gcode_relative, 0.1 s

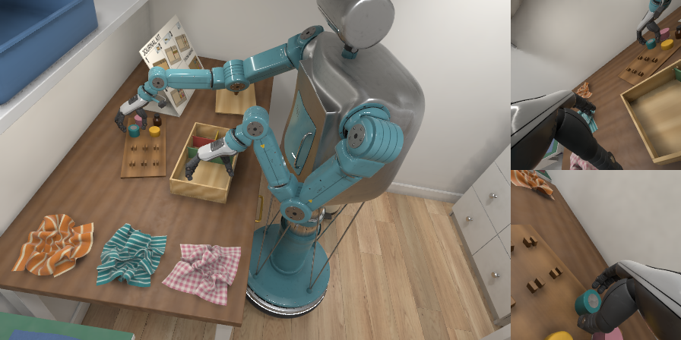R 668 -287 44, 0 0 -100, 98 18 0, 53, tips 15 13 124, 21 81 125, 4 81 126. L 401 92 179, -1 0 -100, -100 0 1, 96, tips 15 12 123, 21 -106 124, 4 -106 125. Base. Camera 465 742 853, -20 -69 -70, -98 15 14

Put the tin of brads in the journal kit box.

T1 G91 G1 X0.0 Y0.0 Z0.0 A0.0 B0.0 C0.0 S48.4
T1 M100 (thumb) 0.0 4.1 0.0
T1 M100 (index) 0.0 -3.1 0.0
T1 M100 (middle) 0.0 -4.0 0.0
